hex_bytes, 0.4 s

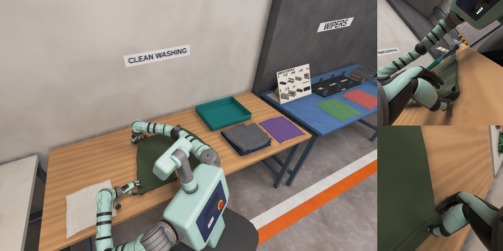R -403 1040 1032, 21 83 52, -84 43 -34, 37, tips 13 14 105, 18 64 105, 4 64 105. L -321 1041 612, 44 87 24, -58 48 -66, 36, tips 13 -16 104, 18 -64 105, 3 -64 105. Base. Camera 1064, -1 65 76, 100 2 0

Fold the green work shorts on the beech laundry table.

805806813800800800EB180E9317B17FE7387D880178D7E67F97FD813800800800E998186C87B07F38C27DA80186A7E6800800800
